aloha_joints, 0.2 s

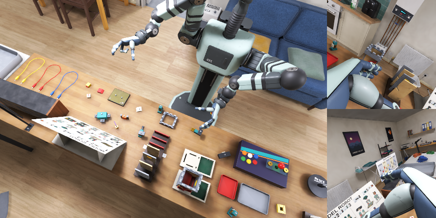R joints 167 -10 -61 142 -49 37 49, 441 -412 456, 92 21 -34, 27 -95 14, 81, tips 13 -11 103, 20 89 104, 5 90 105, -8 33 56. L joints 133 23 50 138 48 57 90, 493 48 308, 55 -78 -29, -76 -62 22, 81, tips 13 10 103, 18 -89 104, 3 -89 105, -11 -90 102. Torso joints 770. Base. Camera 936 13 1154, -42 -15 -89, -45 89 6
[2.315, 0.400, 0.867, 2.414, 0.842, 0.987, 1.567, 1.00, 0.013, 0.010, 0.103, 0.018, -0.089, 0.104, 0.003, -0.089, 0.105, -0.011, -0.090, 0.102, 2.912, -0.169, -1.071, 2.477, -0.855, 0.640, 0.850, 1.00, 0.013, -0.011, 0.103, 0.020, 0.089, 0.104, 0.005, 0.090, 0.105, -0.008, 0.033, 0.056, 0.770, 0.000, 0.000, 0.000]

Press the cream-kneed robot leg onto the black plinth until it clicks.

[2.314, 0.404, 0.867, 2.411, 0.836, 0.985, 1.558, 1.00, 0.013, 0.010, 0.103, 0.018, -0.089, 0.104, 0.003, -0.089, 0.105, -0.011, -0.090, 0.102, 2.829, -0.201, -1.050, 2.458, -0.865, 0.665, 0.900, 0.90, 0.013, -0.003, 0.104, 0.020, 0.078, 0.105, 0.005, 0.082, 0.105, -0.008, 0.034, 0.055, 0.770, 0.000, 0.000, 0.000]
